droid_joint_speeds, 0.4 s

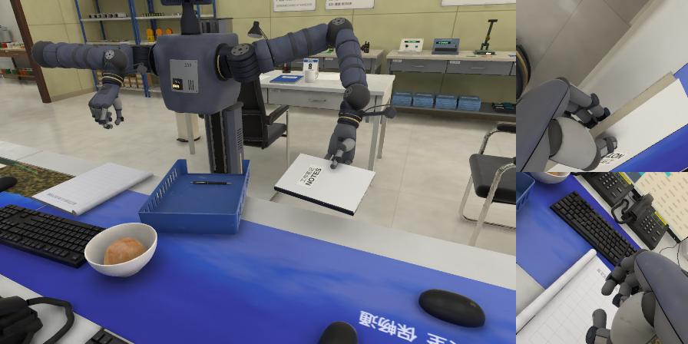R joints 100 42 -93 142 -119 85 -91, 395 -86 193, 0 0 -100, 98 21 0, 9, tips 17 30 106, 18 64 107, 6 43 74, -10 40 66, -21 39 59. L joints 62 127 -94 107 135 -33 122, 309 610 135, 94 -17 -28, 28 -5 96, 6, tips 17 -35 124, 24 -56 124, 4 -55 125, -13 -56 120, -27 -57 109. Torso joints 621. Camera 1090 787 510, -80 -41 -44, -44 90 -3

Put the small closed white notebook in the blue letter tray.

[-0.02, 0.00, -0.02, 0.01, -0.03, 0.00, 0.01, 0.91, 0.000, 0.000, 0.000, 0.000, 0.000, 0.000, 0.000, 0.000, 0.000, 0.000, 0.000, 0.000, 0.000, 0.000, 0.000, -0.20, -0.10, 0.40, 0.38, -0.26, -0.17, 0.14, 0.99, -0.003, -0.002, 0.001, -0.001, -0.003, 0.003, 0.000, 0.000, 0.000, 0.000, 0.000, 0.000, 0.001, 0.003, 0.000, 0.009]
